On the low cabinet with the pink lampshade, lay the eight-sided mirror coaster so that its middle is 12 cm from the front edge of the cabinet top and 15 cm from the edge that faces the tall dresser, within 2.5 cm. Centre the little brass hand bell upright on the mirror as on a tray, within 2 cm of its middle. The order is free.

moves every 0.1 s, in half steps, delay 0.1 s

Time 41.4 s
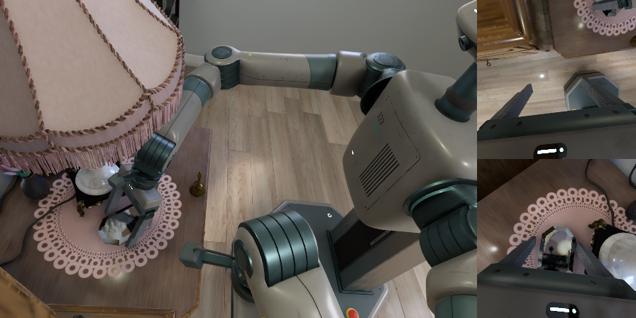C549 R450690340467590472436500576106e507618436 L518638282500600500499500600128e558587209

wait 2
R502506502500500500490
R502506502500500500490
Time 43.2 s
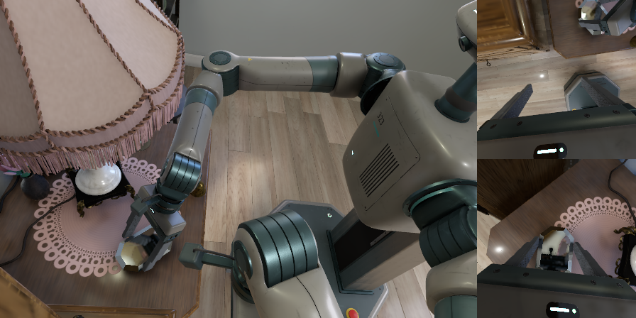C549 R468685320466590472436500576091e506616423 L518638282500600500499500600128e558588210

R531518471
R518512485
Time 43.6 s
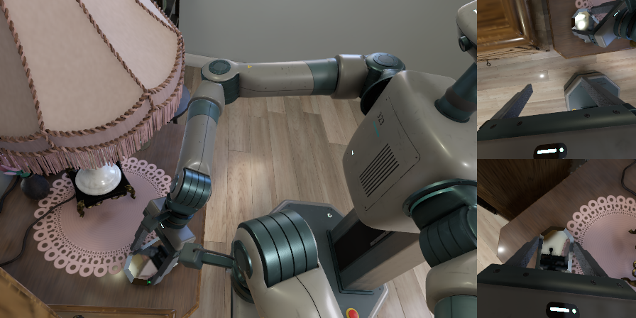C549 R472688317466590472436500576091e506618419 L518638282500600500499500600128e558588210

hold
R502504502
R500512502500500500515
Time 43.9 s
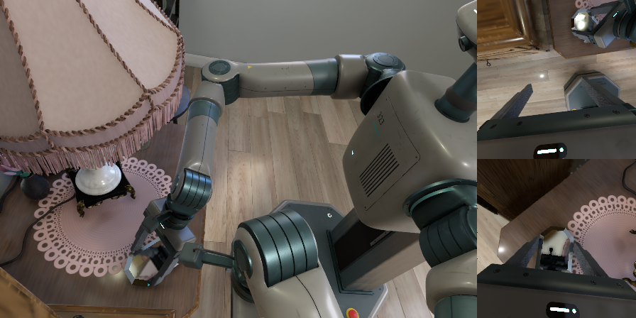C549 R472688316466590472435500576091e506618419 L518638282500600500499500600128e558588210

R500512502
hold
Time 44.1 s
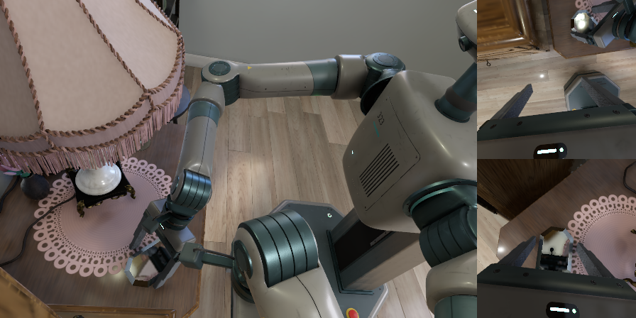C549 R472690317466590472435500576106e506619419 L518638282500600500499500600128e558588210

R502502502
hold
hold
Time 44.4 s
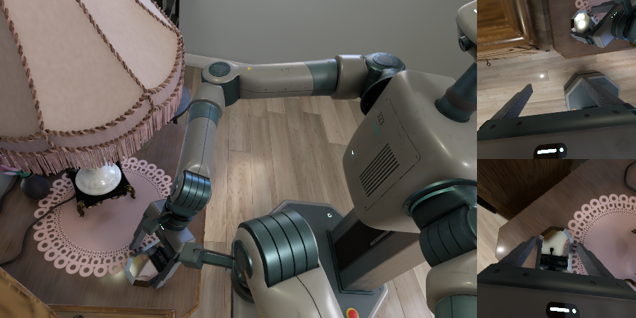C549 R472690316466590472435500576106e506619419 L518638282500600500499500600128e558588210

R506476510
R511450522500502500489
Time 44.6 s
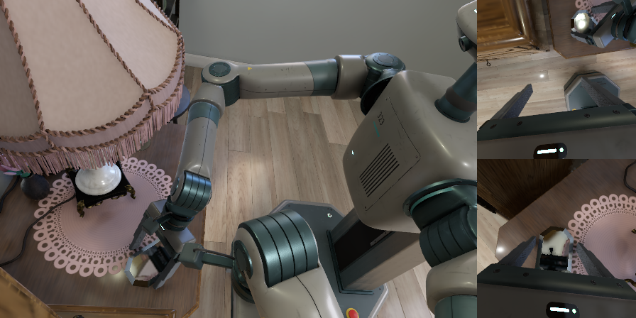C549 R472690317466590472435500576106e506619419 L518638282500600500499500600128e558588210

R524428551498506502500e492458552
R540424579498508504482e495458582
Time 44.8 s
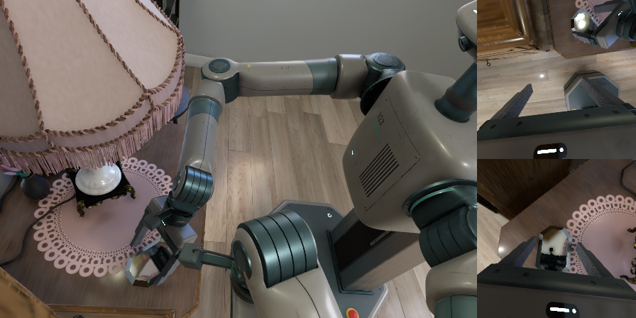C549 R473684319466590472436500577095e506616423 L518638282500600500499500600128e558588210

R551426604496510504500e501460604
R556428616496512506491e506464612
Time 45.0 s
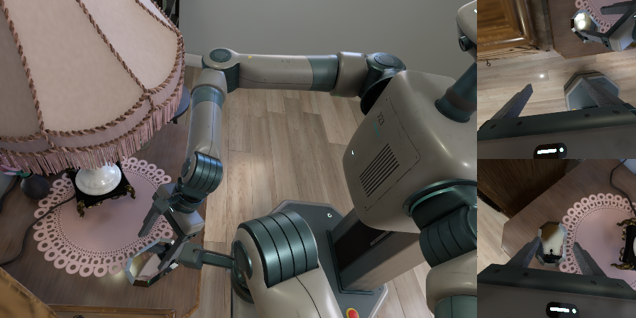C549 R477678327463589472438499579087e505613431 L518638282500600500499500600128e558587210

R558430620496512504500e512464612
R558432620496512506491e518466613
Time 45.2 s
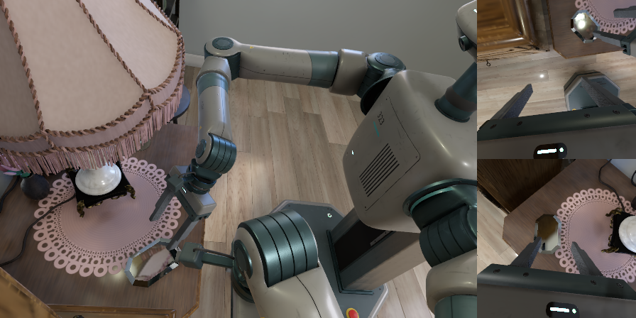C549 R482672337461588472441499581078e506609441 L518638282500600500499500600128e558588210

R558436622496512504500
R560438622498512504491
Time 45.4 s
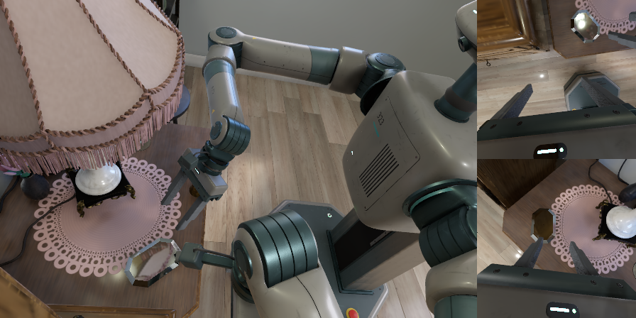C549 R486667347458587472444500583069e508607450 L518638282500600500499500600128e558588209

R562450626498512504500
R562464626498510504500
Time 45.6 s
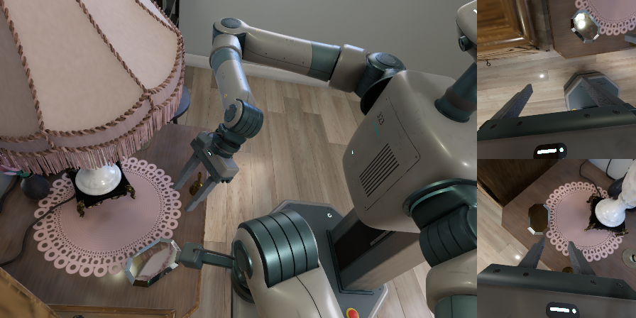C549 R491662357456586473447500585060e511605459 L518638282500600500499500600128e558588209

R560486622e552496618
R555502610498504502500e555498604
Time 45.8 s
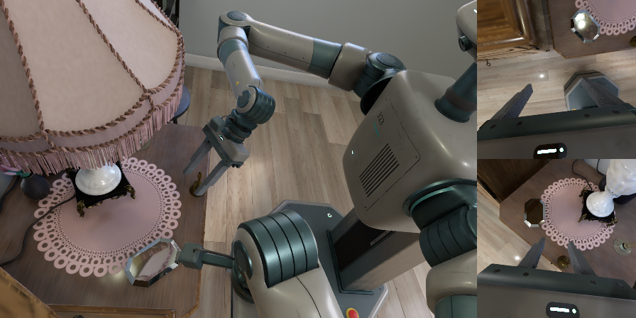C549 R496660367455585473449500586060e515604469 L518638282500600500499500600128e558588209

R545514589500502500500e549504586
R534518567
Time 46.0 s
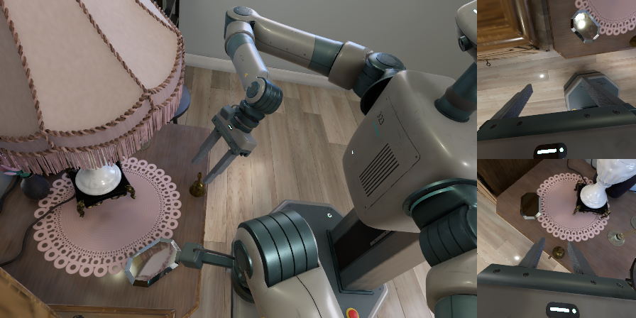C549 R501661375454585473449500586060e520604477 L518638282500600500499500600128e558588209

R521514541
hold
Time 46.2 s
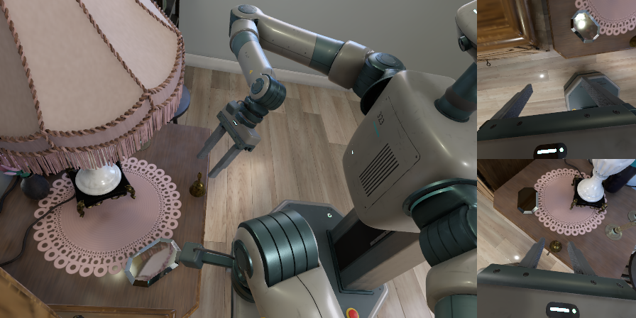C549 R503662380454585473449500586060e523605482 L518638282500600500499500600128e558588209

hold
hold
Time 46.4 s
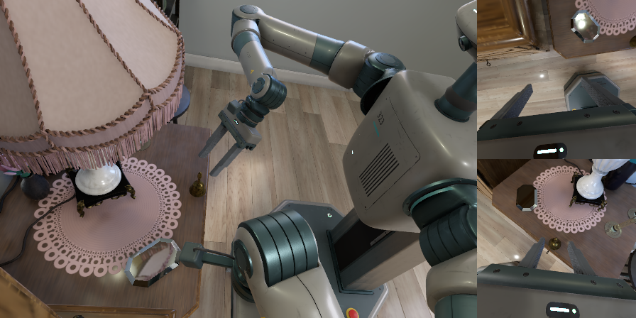C549 R503663380454585474450500586060e523605482 L518638282500600500499500600128e558588209

hold
R494516496500500500492
R484534489500500500484
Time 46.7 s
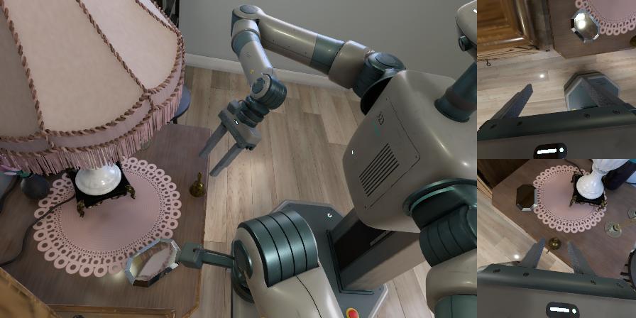C549 R503663380454585474450500586059e523606482 L518638282500600500499500600128e558588209

R476550485
R474552485500500500496
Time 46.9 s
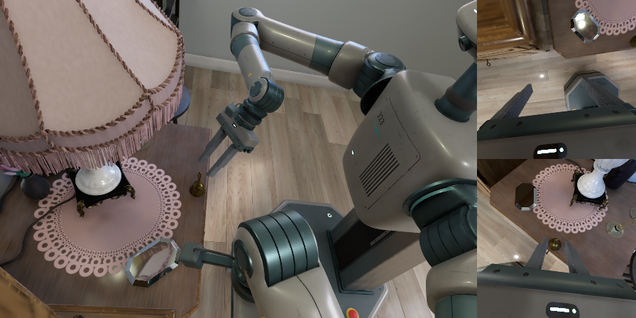C549 R501667379455585474450500586044e522609481 L518638282500600500499500600128e558588209

R478548487
R482538489
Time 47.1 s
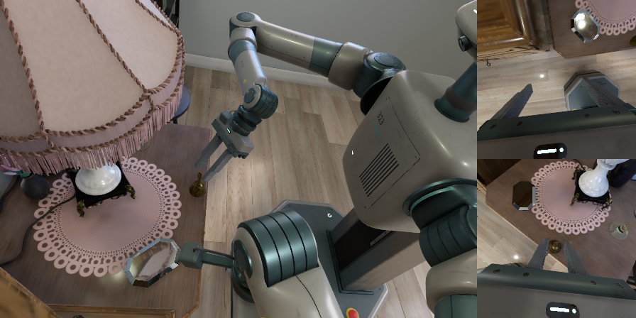C549 R499672378455585474450500586040e522612480 L518638282500600500499500600128e558588209

R490522494
R496510498498500502500
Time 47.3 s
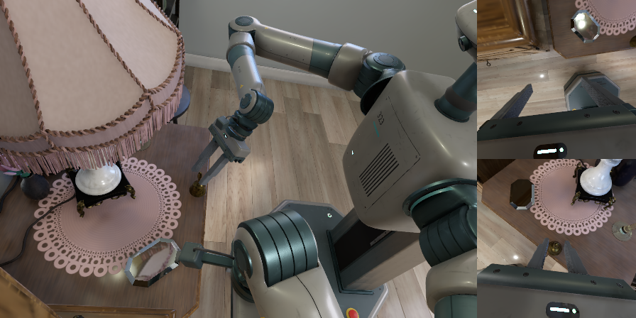C549 R497674377455585474450500586040e522614479 L518638282500600500499500600128e558588209

hold
R502500502500500500460
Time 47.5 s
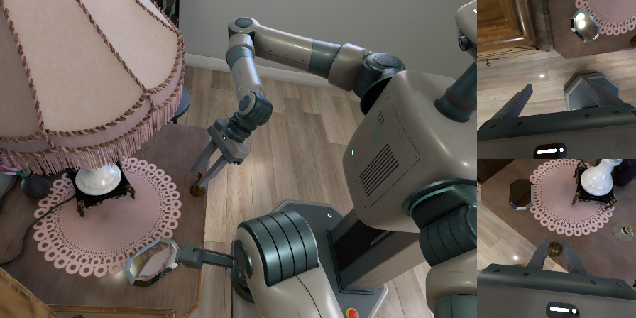C549 R497675377454585473450500586040e522614479 L518638282500600500499500600128e558588209

R500498502500500500500
hold
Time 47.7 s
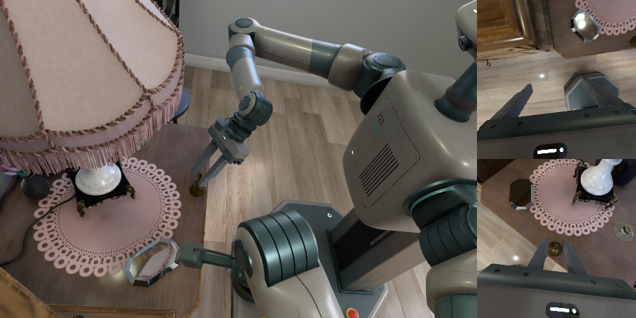C549 R497675377455585473449500586012e522614479 L518638282500600500499500600128e558588209

hold
R502498500
hold
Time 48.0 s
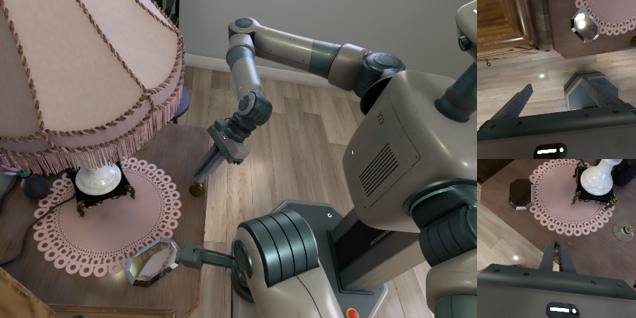C549 R497675377454585473450500586011e522614479 L518638282500600500499500600128e558588209

hold
hold
R496478488
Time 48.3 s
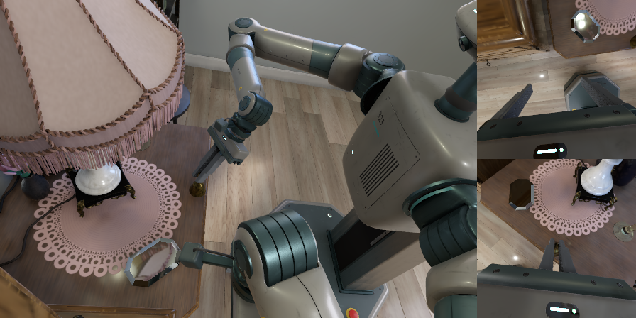C549 R497675377454585473450500586011e522614479 L518638282500600500499500600128e558588209

R491460472
R476454439e458466437
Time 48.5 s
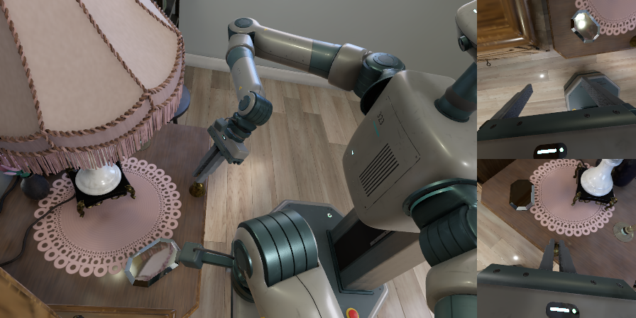C549 R496673375454585473450500586011e521613478 L518638282500600500499500600128e558588209

R467462409
R458476387
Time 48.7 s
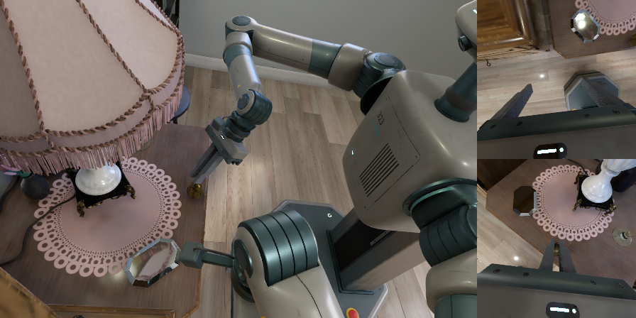C549 R494669369455585473450500586011e517610471 L518638282500600500499500600128e558588209

R454486374
R450492370e454498370
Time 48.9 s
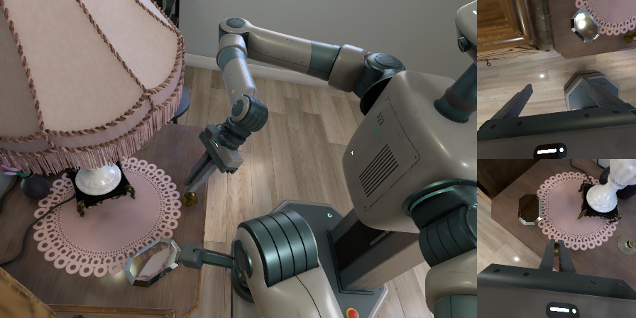C549 R490668359455585474450500586011e512610461 L518638282500600500499500600128e558588210

R450496368
R450496370
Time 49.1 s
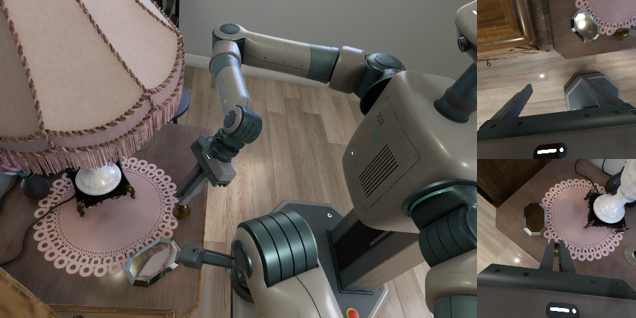C549 R485668348455585474450500586011e508609450 L518638282500600500499500600128e558588210

R452498372
R456500383
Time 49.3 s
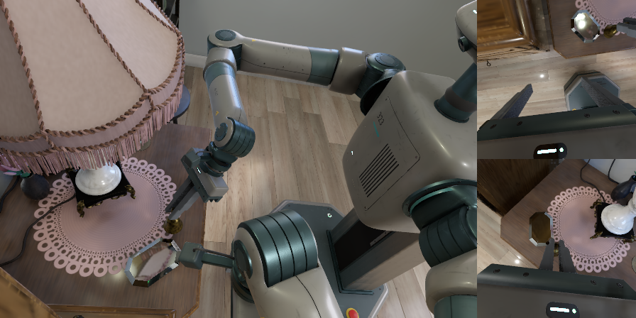C549 R481668337455585474450500586011e506610439 L518638282500600500499500600128e558588210

R461506395e491506398
R471512419e497510420
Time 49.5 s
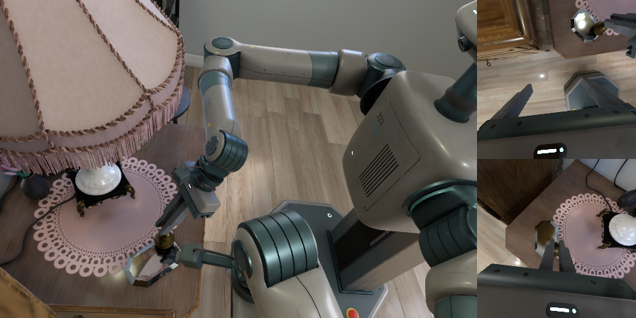C549 R477668327455585474450500586011e505610430 L518638282500600500499500600128e558588210

R478518441e500512442
R487516468e501512468
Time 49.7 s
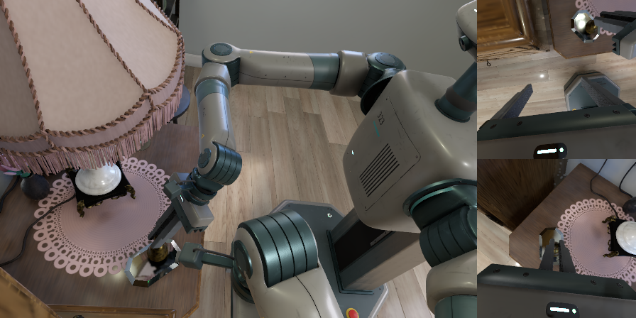C549 R475670321455585474450500586011e505611424 L518638282500600500499500600128e558587210

hold
hold
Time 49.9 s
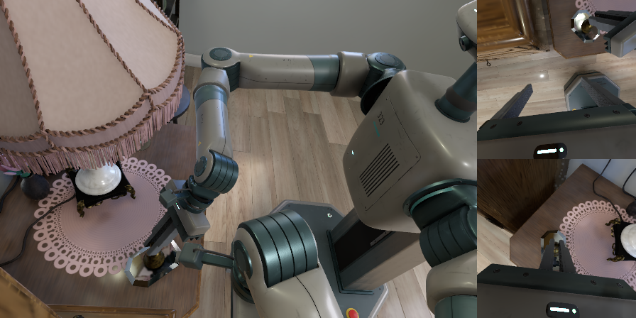C549 R474671319455585474450500586011e505611422 L518638282500600500499500600128e558587210

hold
hold
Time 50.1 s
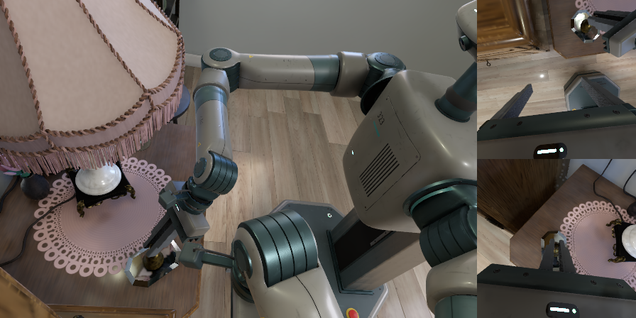C549 R474671319454585473450500586011e505611422 L518638282500600500499500600128e558587210

R502498502
R502506502
R502514502500500500524
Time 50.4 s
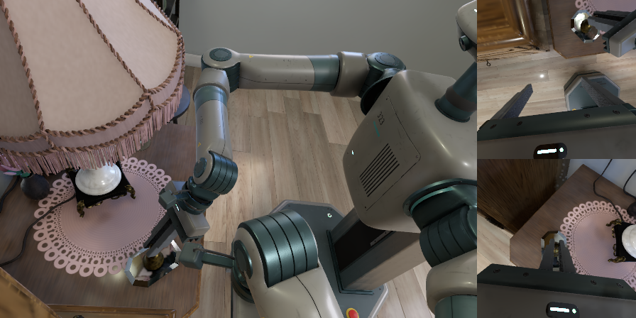C549 R474671319454585473450500586011e505612422 L518638282500600500499500600128e558587210

R502514502
hold
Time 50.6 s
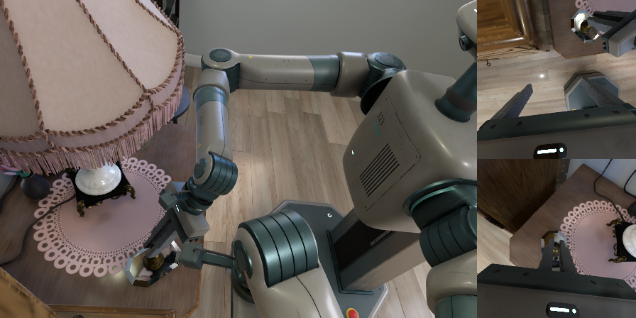C549 R474673319455585473450500586036e505613422 L518638282500600500499500600128e558587210

hold
hold
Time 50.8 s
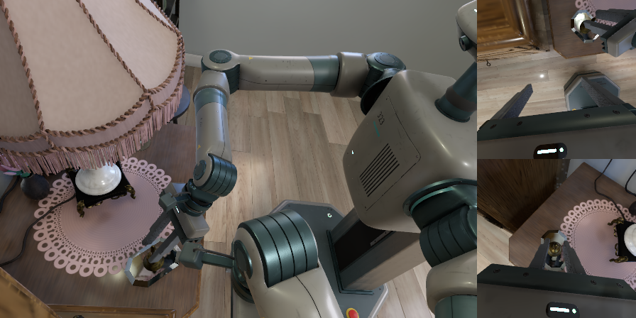C549 R474673319455585473449500586035e505613422 L518638282500600500499500600128e558587210

hold
R512478508500500500524
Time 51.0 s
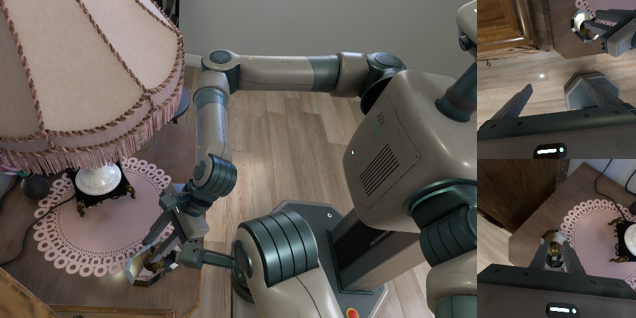C549 R474674319455585473449500586035e505613422 L518638282500600500499500600128e558587210

R525454517500500500540
R545430527500500502537
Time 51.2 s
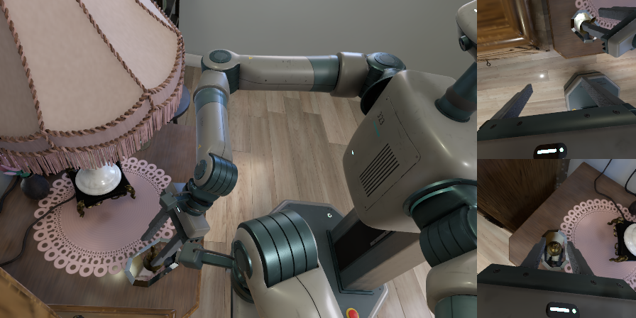C549 R476671320455585474450500586075e505612423 L518638282500600500499500600128e558587210

R561422536500500500539
R571430542500500500500e497460530
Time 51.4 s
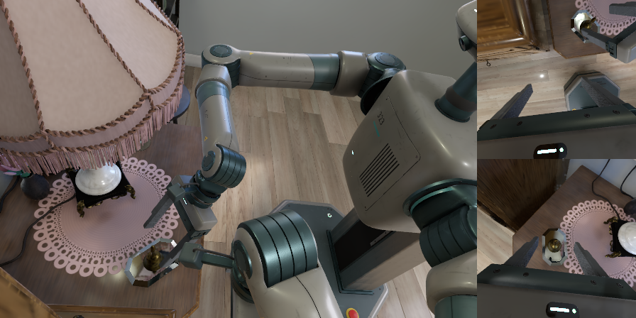C549 R480665323454585473450500586115e505608425 L518638282500600500499500600128e558587210

R571444542500500500513e497462532
R565458538e499472524 Le500498500
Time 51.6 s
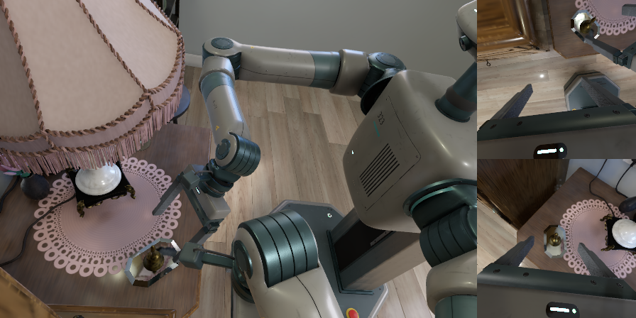C549 R486659326454585473449500586128e504605428 L518638282500600500499500600128e558588210

R551470532e499478520
R533480521e500486512
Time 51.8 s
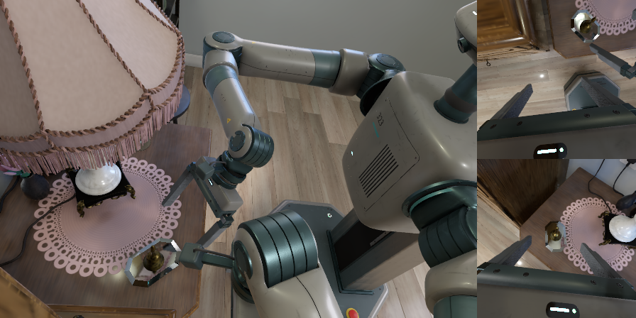C549 R491657329454584473449500586128e504603430 L518638282500600500499500600128e558587210

R518490511e500496504 Le500498500
hold
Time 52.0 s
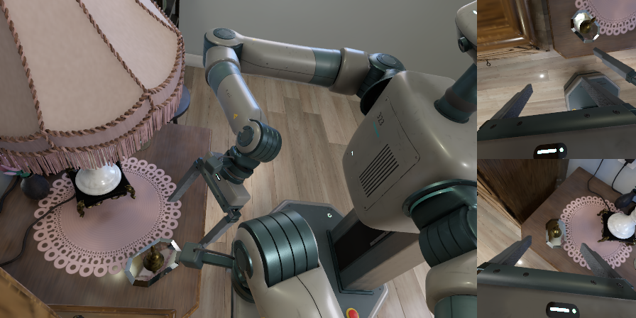C549 R493656330454585473450500586128e504602431 L518638282500600500499500600128e558588210

hold
hold
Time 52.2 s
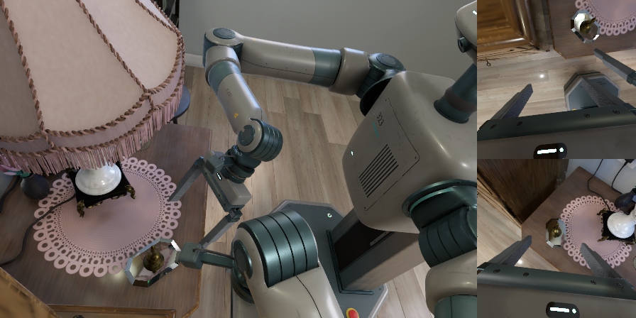C549 R493655330454585473450500586128e504602431 L518638282500600500499500600128e558587209

hold
hold
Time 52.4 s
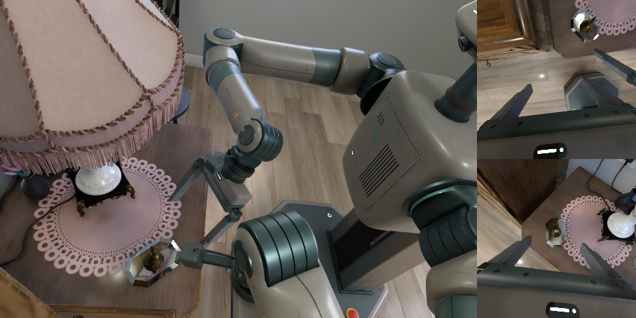C549 R493656330454585473450500586128e504602430 L518638282500600500499500600128e558587209

hold
R502498502
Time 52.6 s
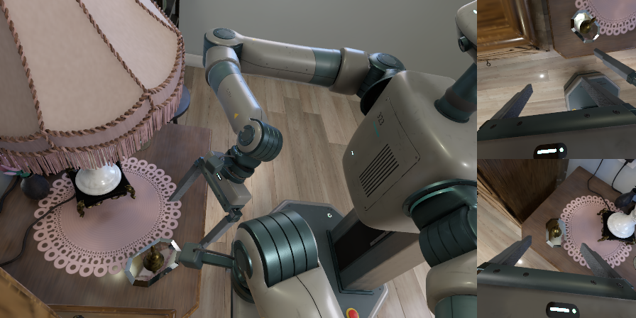C549 R493656330454585473450500586128e504602430 L518638282500600500499500600128e558587209

hold
hold
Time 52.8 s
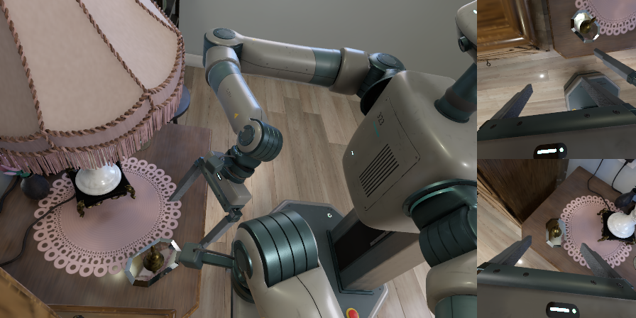C549 R493656330454585473449500586128e504602431 L518638282500600500499500600128e558587209

hold
hold
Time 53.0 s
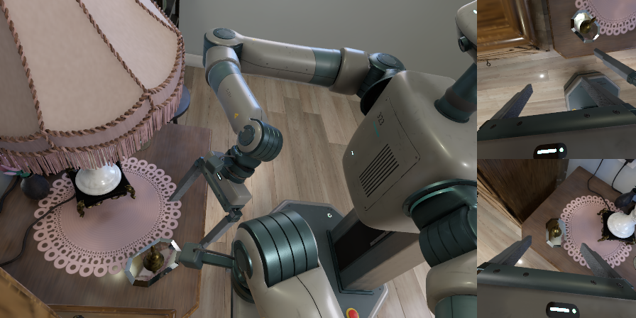C549 R493656330454585473449500586128e504602431 L518638282500600500499500600128e558587209

done
